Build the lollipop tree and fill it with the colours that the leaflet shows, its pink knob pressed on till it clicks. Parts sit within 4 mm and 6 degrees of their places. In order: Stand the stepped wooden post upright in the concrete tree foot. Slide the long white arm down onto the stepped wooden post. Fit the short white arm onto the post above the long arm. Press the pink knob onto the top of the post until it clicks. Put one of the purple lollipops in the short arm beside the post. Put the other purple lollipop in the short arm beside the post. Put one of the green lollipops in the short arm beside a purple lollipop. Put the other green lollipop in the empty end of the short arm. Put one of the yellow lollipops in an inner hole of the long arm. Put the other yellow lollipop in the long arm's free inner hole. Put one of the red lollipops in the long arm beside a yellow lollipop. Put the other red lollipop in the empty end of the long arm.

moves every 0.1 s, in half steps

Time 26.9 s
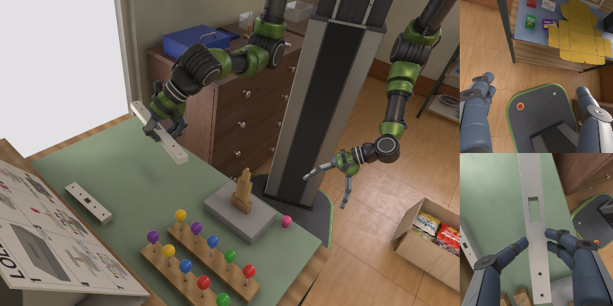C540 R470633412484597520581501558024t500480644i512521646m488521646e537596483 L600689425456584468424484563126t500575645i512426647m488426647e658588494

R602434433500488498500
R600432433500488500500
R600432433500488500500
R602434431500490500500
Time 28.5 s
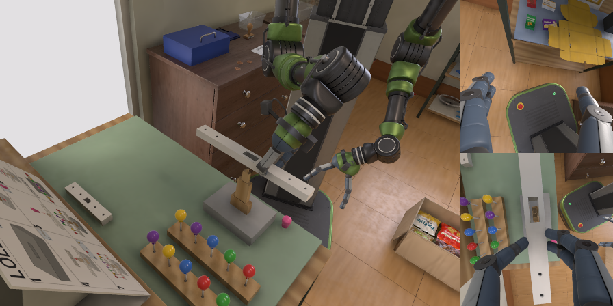C540 R533615367480597517564500576024t500480644i512521646m488521646e545589453 L600689425455583468424484563126t500575645i512426647m488426647e658588494

hold
hold
hold
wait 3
R497496503
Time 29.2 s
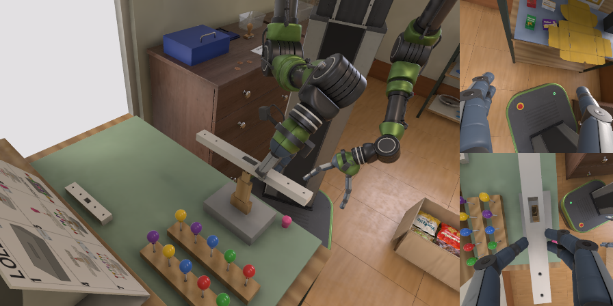C540 R532617367481597516564500577024t500480644i512521646m488521646e545589454 L600689425455584468424484563126t500575645i512426647m488426647e658588494

hold
hold
hold
R500498502502500500500
R500502500508502500500
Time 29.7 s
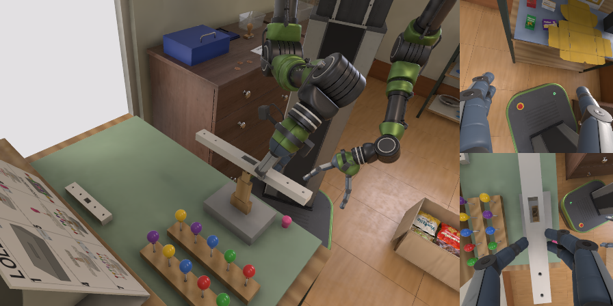C540 R532617368481597516564500577024t500480644i512521646m488521646e545589454 L600689425455584468424484563126t500575645i512426647m488426647e658588494

R498506500513502499500
R498508500511502498500
R500510502
R501512502
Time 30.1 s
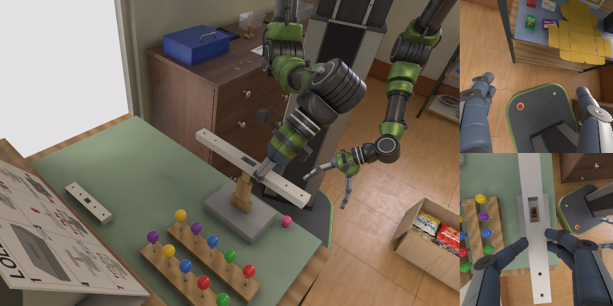C540 R532618367482596522565495576024t500480644i512521646m488521646e545588451 L600689425455584468424484563126t500575645i512426647m488426647e658588494

R501512502
R501512502
R500510502
R500512502
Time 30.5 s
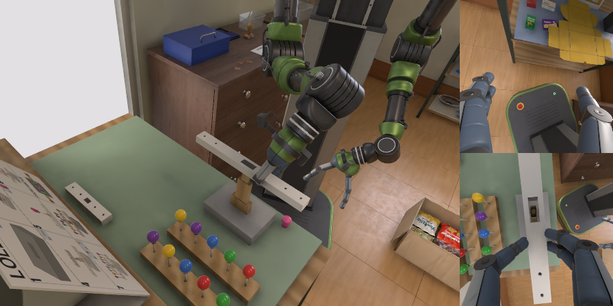C540 R532621367482596522565495576024t500480644i512521646m488521646e545588451 L600689425455583468424484563126t500575645i512426647m488426647e658588494

R500512502
R500512502
R500510502t500522491i500478491m500478491
R501510502
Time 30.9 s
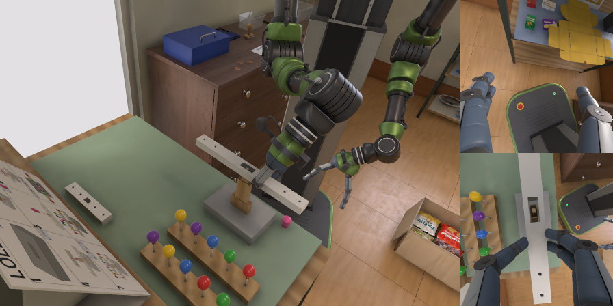C540 R532623367482596522565495576024t500480644i512521646m488521646e545588452 L600689425455584468424484563126t500575645i512426647m488426647e658588494

R501512502
R501512502
R500512502
R500512502
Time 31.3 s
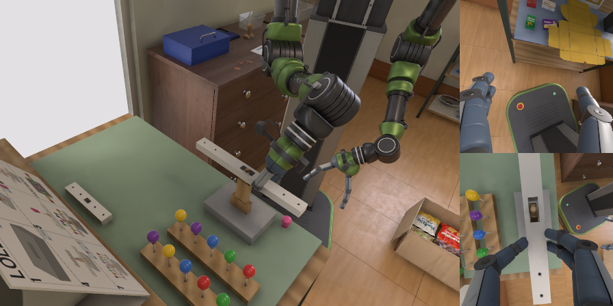C540 R532625367482596522565495576024t500480644i512521646m488520646e545588452 L600689425455584468424484563126t500575645i512426647m488426647e658588494

R500512502
R500510502
R500510502
R500510502
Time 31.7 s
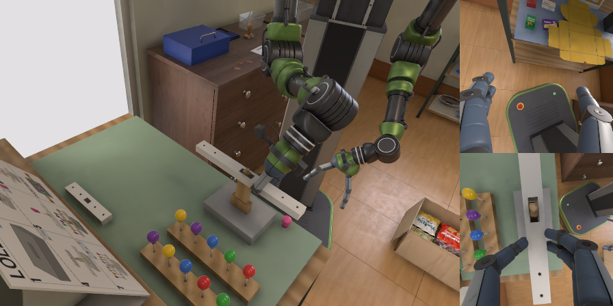C540 R532628367482596522565495576024t500480644i512521646m488520646e545589453 L600689425455584468424484563126t500575645i512426647m488426647e658588494

R500512502
R500512502
R500510502
R501506502
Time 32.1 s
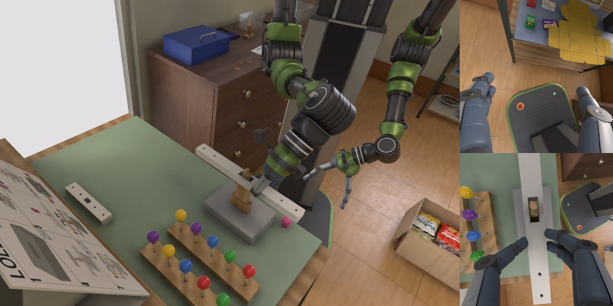C540 R532630367482596522565495576024t500480644i512521646m488520646e545589453 L600689425455584468424484563126t500575645i512426647m488426647e658588494

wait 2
R500498502
hold
R500500502
R500510502
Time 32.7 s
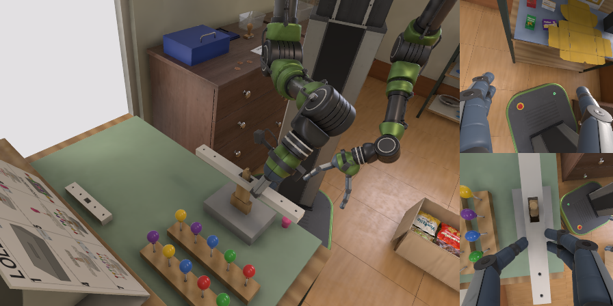C540 R532631367482596522565495576024t500480644i512521646m488520646e545589453 L600689425455584468424484563126t500575645i512426647m488426647e658588494

R500522502
R500536502
R500546502
R500550502
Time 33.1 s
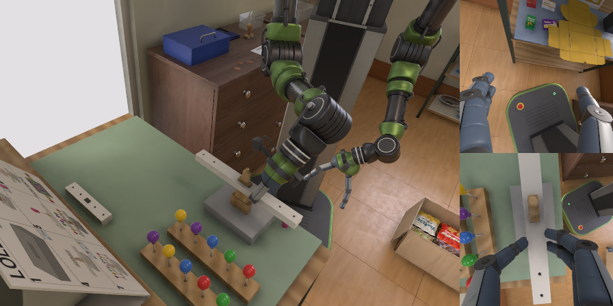C540 R532637367482596522565495576024t500480644i512521646m488520646e545589454 L600689425455584468424484563126t500575645i512426647m488426647e658588494

R500548502
R500536502
R500526502t500517494i500483493m500484494
Rt500506498i500494498m500494498
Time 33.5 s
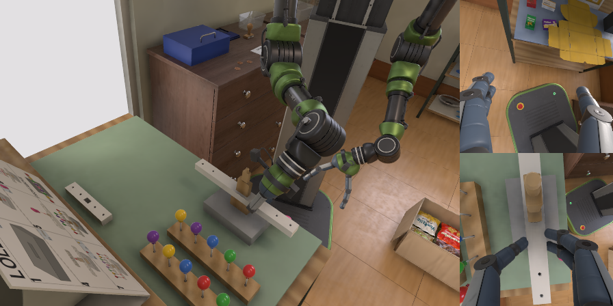C540 R532644367482596522565495576024t500480644i512521646m488520646e545589454 L600689425455584468424484563126t500575645i512426647m488426647e658588494

Rt500499500i500501500m500501500
Rt500498500i500502500m500502500
Rt500497500i500503500m500503500
Rt500497500i500504500m500504500
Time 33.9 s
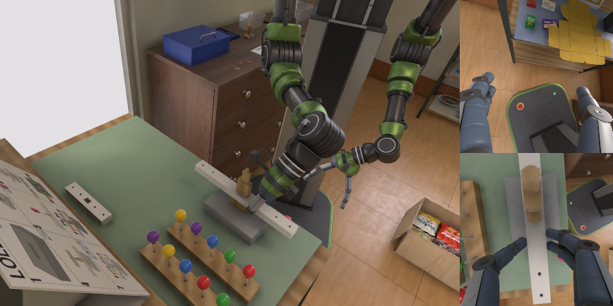C540 R532645367482596522565495576029t500477645i512523646m488523646e545589454 L600689425455583468424484563126t500575645i512426647m488426647e658588494

Rt500493500i500506500m500507500
hold
Rt500495500i500504500
Rt500498501
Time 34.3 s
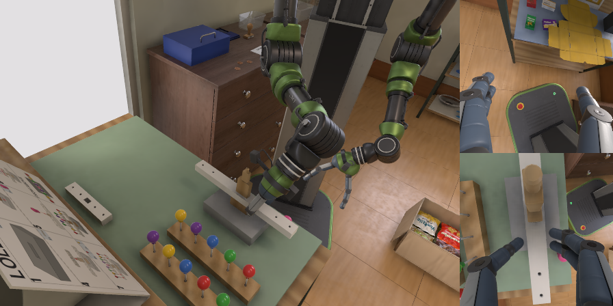C540 R532645367482596522565495576042t500470645i512529646m488529646e545589454 L600689425455584468424484563126t500575645i512426647m488426647e658588494

R501496502t500499501
R501482502
R500464502
R499448504
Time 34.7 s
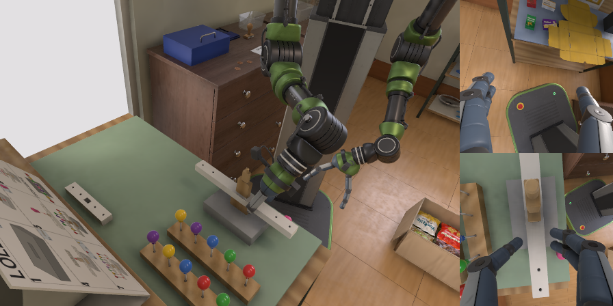C540 R532641367482596522565495576044t500469646i512530646m488530646e545589454 L600689425455584468424484563126t500575645i512426647m488426647e658588494

R500442502
R500440502
R500438502t500504500i500496500m500496500
R500438502t500504499i500498500m500498500
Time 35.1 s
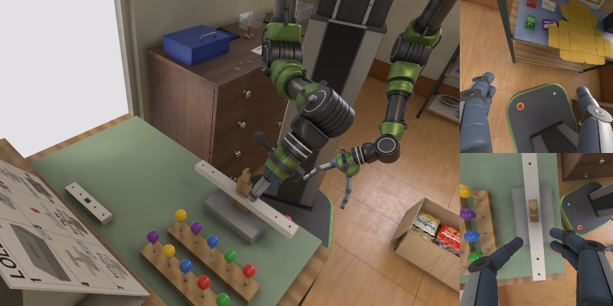C540 R532632367482596522565495576043t500470646i512529646m488529646e545589453 L600689425455583468424484563126t500575645i512426647m488426647e658588494

R501438502t500513496i500491498m500491498
R502440500500502500500t500503499i500498500m500499500
R500444498497506497500t500510498i500492499m500492499
R500458492490518491500t500495502i500502501m500502501
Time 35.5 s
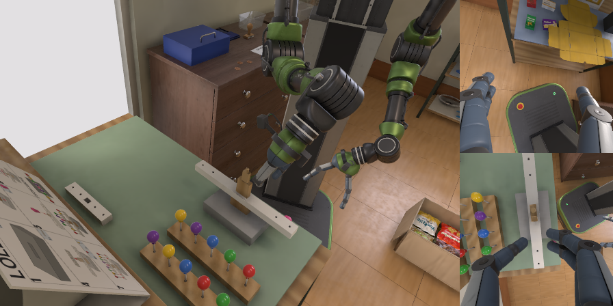C540 R532620367483596521567495574026t500480643i512523646m488523646e545588451 L600689425455583468424484563126t500575645i512426647m488426647e658588494

R498472481479532483500
R497482470471546475500
R493486459464558469500
R488486454463564467500
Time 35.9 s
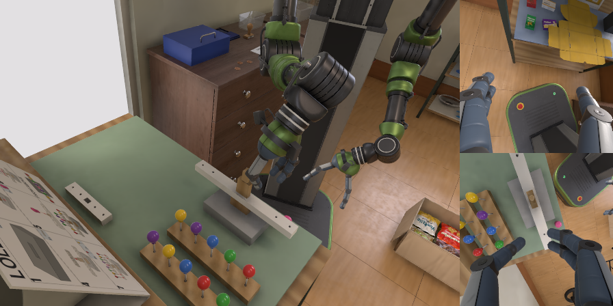C540 R532617362499600508582496557035t500474645i512525646m488526646e543587449 L600689425455583468424484563126t500575645i512426647m488426647e658588494

R483486451461566464500
R479482450461566464500
R473480449461566466500
R465476447463566467500
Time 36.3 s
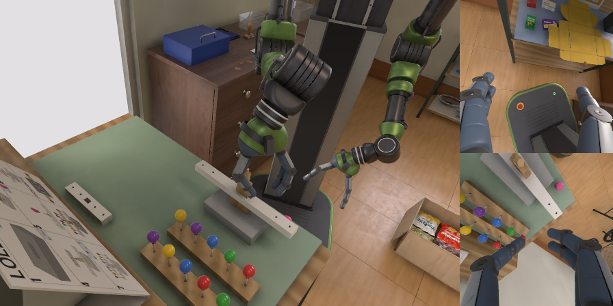C540 R528614351519595476597485517035t500473645i512526646m488526646e539587448 L600689425455584468424484563126t500575645i512426647m488426647e658588494

R459474447463566467500
R451470448464568467500
R444470450464568467500
R435468454464568467500
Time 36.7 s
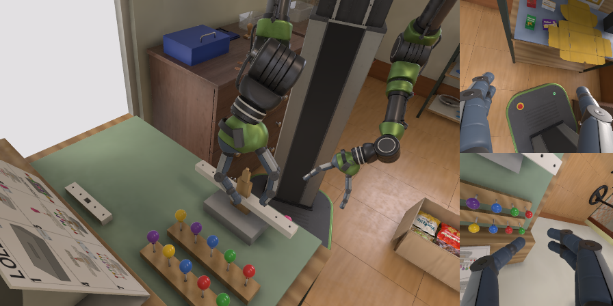C540 R519609341521582447592465482035t500473645i512526646m488526646e535586447 L600689425455584468424484563126t500575645i512426647m488426647e658588494

R429468459464568467500
R422466464466570468500
R419468469466570468500
R412470473467570466500
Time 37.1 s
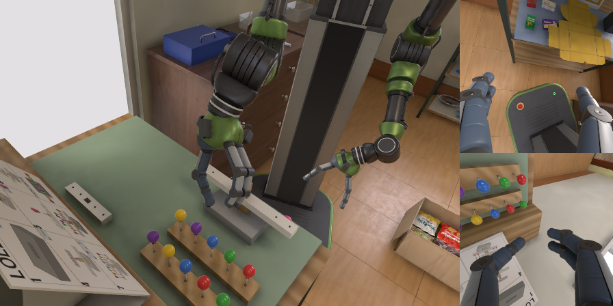C540 R505603333508565425569442457035t500473645i512526646m488526646e531585447 L600689425455584468424484563126t500575645i512426647m488426647e658588494

R408472481467570466500
R402472488469570466500
R400476496469570466500
R397478503471570467500
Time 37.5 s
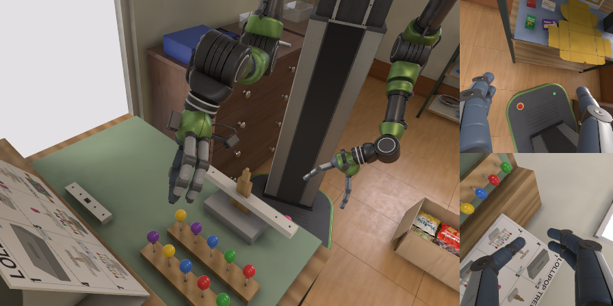C540 R486598331485550415534421448035t500473645i512526646m488526646e527585447 L600689425455584468424484563126t500575645i512426647m488426647e658588494

R395482511471570467500
R394486517471572467500
R396492523471572465500
R396498532473572465500
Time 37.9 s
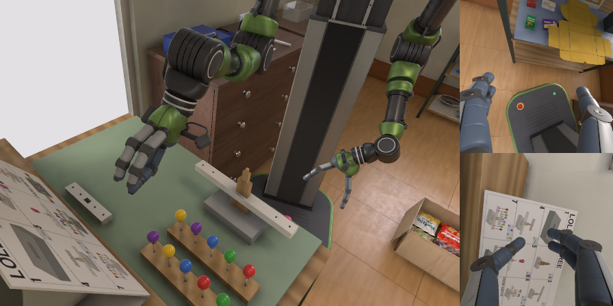C540 R467596334457541419494410458035t500473645i512526646m488526646e523584447 L600689425455584468424484563126t500575645i512426647m488426647e658588494

R399504538474570463500
R402510543474570463500
R405514548474570463500
R410520551474570463500
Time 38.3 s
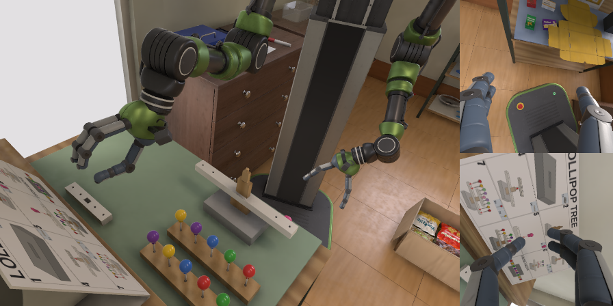C540 R449598343434541437460410483035t500473645i512526646m488526646e519584448 L600689425455584468424484563126t500575645i512426647m488426647e658588494

R413524556476570464500
R421530560476570462500
R426536561476570462500
R434544563476570460500
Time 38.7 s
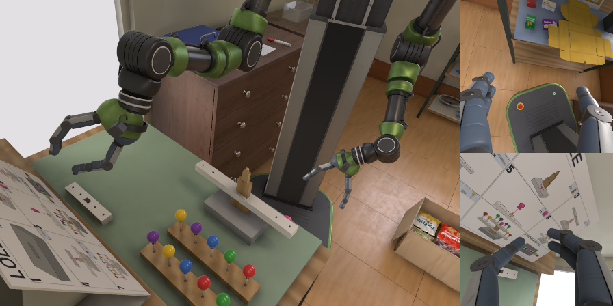C540 R436603352423548458442420514035t500473645i512526646m488526646e514583449 L600689425455584468424484563126t500575645i512426647m488426647e658588494

R441550562476570460500
R447554560477570458500
R454560559477570458500
R458566556479568458500
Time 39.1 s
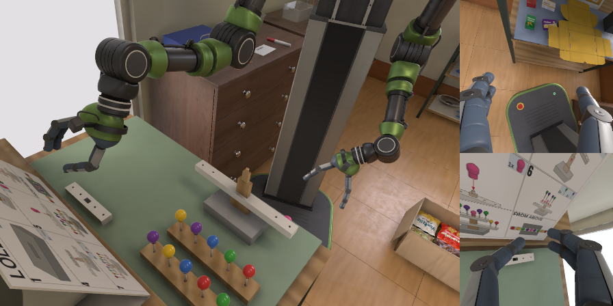C540 R425615365426566486439443556035t500473645i512526646m488526646e509581449 L600689425456584468424484563126t500575645i512426647m488426647e658588494

R465574554479568458500
R472586549477566456500
R478590542479564458500
R487566530484544470500
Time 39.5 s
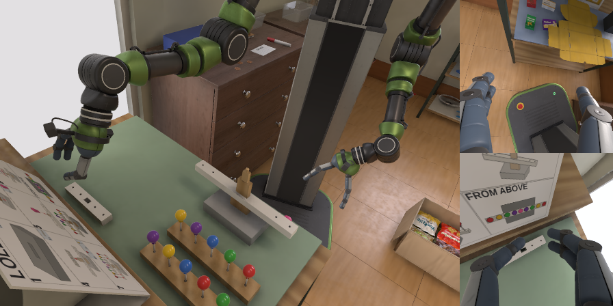C540 R420631374443582503456467583035t500473645i512526646m488526646e504579450 L600689425456584468424484563126t500575645i512426647m488426647e658588494

hold
hold
hold
hold
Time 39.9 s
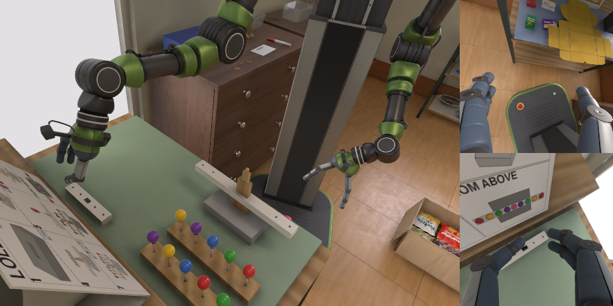C540 R420633375447585504459470586035t500473645i512526646m488526646e503579450 L600689425456584468424484563126t500575645i512426647m488426647e658588494

hold
R504498501
R504498499
hold
hold
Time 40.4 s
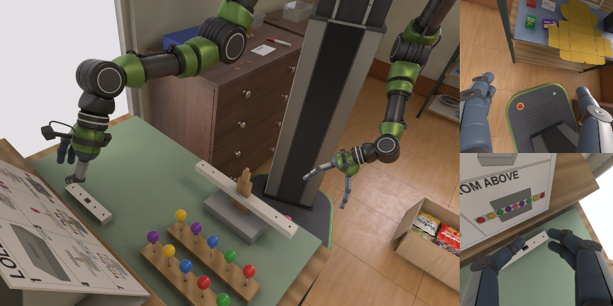C540 R420633375447584504459470586035t500473645i512526646m488526646e503579450 L600689425456584468424484563126t500575645i512426647m488426647e658588494

hold
R500538508496514491500
R499576514493524484500
R498588516493524484500
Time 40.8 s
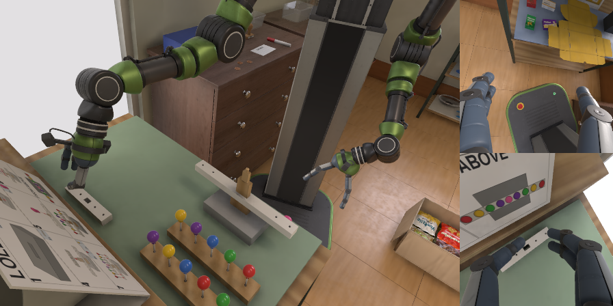C540 R420641376452588506465475590035t500473645i512526646m488526646e501578450 L600689425455584468424484563126t500575645i512426647m488426647e658588494

R500568510496514489500
R501536506497506495500
R501514502
hold
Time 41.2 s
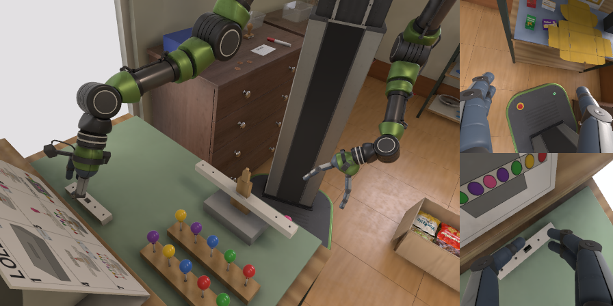C540 R420649377455589507468477592035t500473645i512526646m488526646e499576449 L600689425456584468424484563126t500575645i512426647m488426647e658588494

hold
hold
R501502502
R501510502
R501524502
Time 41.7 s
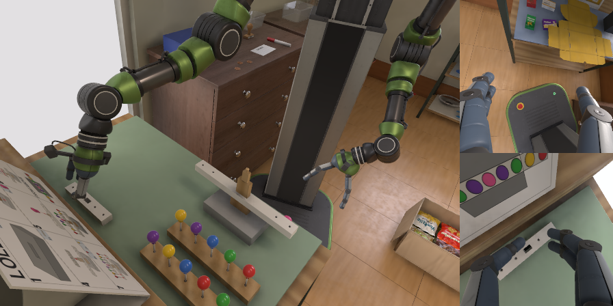C540 R420649377455589507468477592035t500473645i512526646m488526646e499576449 L600689425456584468424484563126t500575645i512426647m488426647e658588494

R501536502
R502538500
R501534502
R506520508
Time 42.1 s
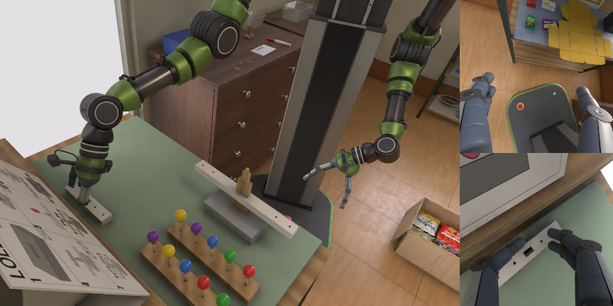C540 R420656377455589507468477592035t500473645i512526646m488526646e497574447 L600689425456584468424484563126t500575645i512426647m488426647e658588494

R512508517
R517500522
R519498525
R519498525
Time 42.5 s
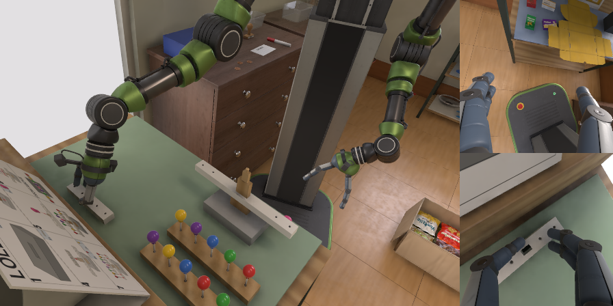C540 R422657380455589507468477592035t500473645i512526646m488526646e500577450 L600689425456584468424484563126t500575645i512426647m488426647e658588494

R517496522
R511486513
R503474503499504498500
R499470496496512493500
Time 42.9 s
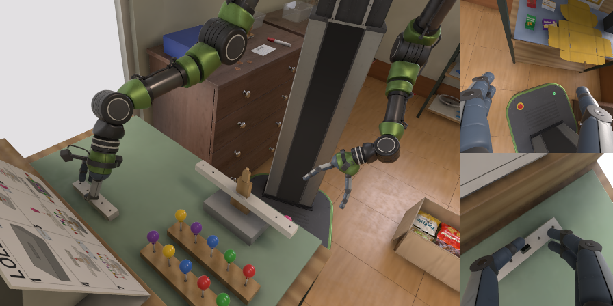C540 R424656382455589507469477592036t500473645i512526646m488526646e503581453 L600689425456584468424484563126t500575645i512426647m488426647e658588494

R499476496493522486500
R501482496492530482500
R503486495490534479500t500496500i500504500m500504500
R505488495489536477500
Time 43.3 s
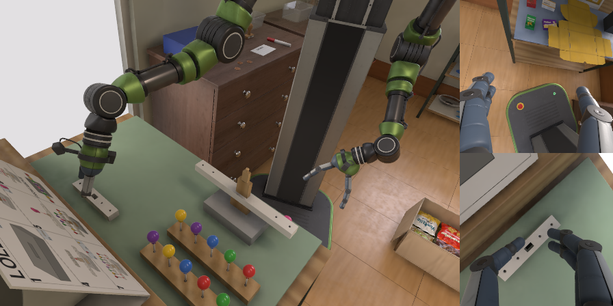C540 R424652381466594508482485597037t500472645i512526646m488526646e501579452 L600689425456584468424484563126t500575645i512426647m488426647e658588494

R507488496487536476500
R509488496487536476500i500502500
R511492496489536477500
R512494494489536477500
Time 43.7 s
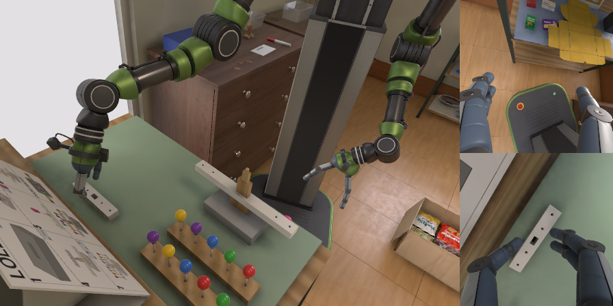C540 R426651380482598507503494600044t500469645i512530646m488530646e499577451 L600689425456584468424484563126t500575645i512426647m488426647e658588494

R512496494489536477500
R511498496489536477500
R513498497489536477500
R513498497487536476500
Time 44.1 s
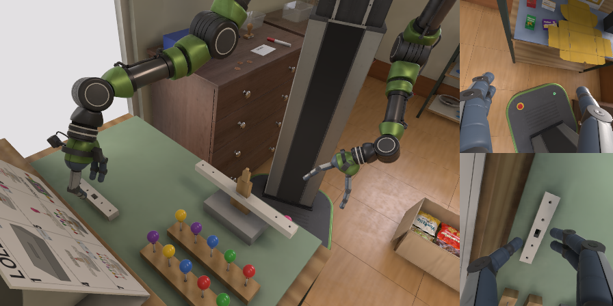C540 R427651379495600503522498597044t500469645i512530646m488530646e497576451 L600689425456584468424484563126t500575645i512426647m488426647e658588494

R513498497487536476500
R513500499489536477500
R513504499488536479500
R511506498488534479500
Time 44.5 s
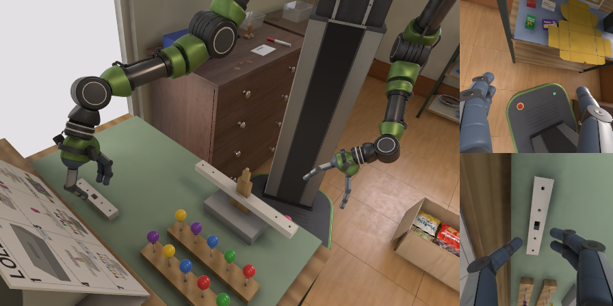C540 R430651378509599495543501590044t500469645i512530646m488530646e496576452 L600689425456584468424484563126t500575645i512426647m488426647e658588494

R508506500490532479500
R504504501491526484500
R504504501494518488500
R503502503495510495500
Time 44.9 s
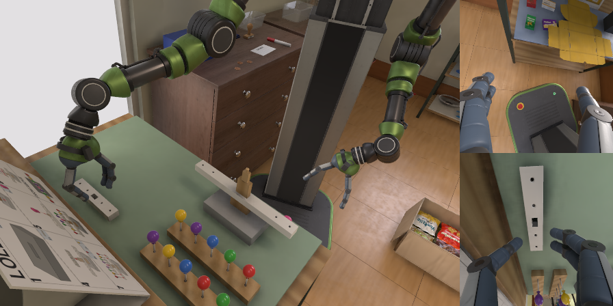C540 R431652377520597485560500580044t500469645i512530646m488530646e495576453 L600689425456584468424484563126t500575645i512426647m488426647e658588494

R502500500499504498500
hold
hold
hold
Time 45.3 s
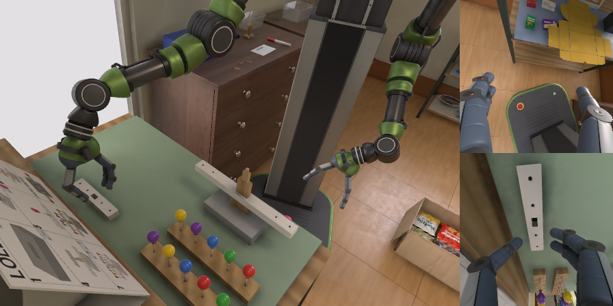C540 R431653377521597484562500579044t500469645i512530646m488530646e495576453 L600689425456584468424484563126t500575645i512426647m488426647e658588494

R502508500
R500520500
R500534502500502500500
R500538502
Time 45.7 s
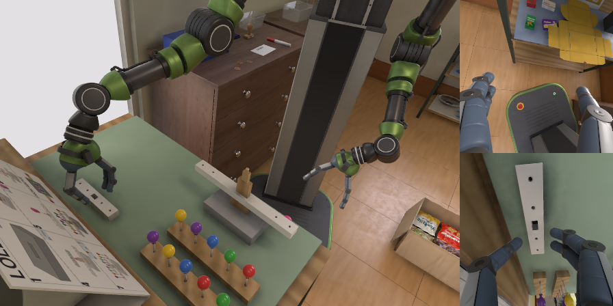C540 R431655377521597484562500579044t500469645i512530646m488530646e494574451 L600689425456584468424484563126t500575645i512426647m488426647e658588494

R501534502
R502522500t500504500i500496500m500496500
R502510500t500505500i500495500
Rm500496500
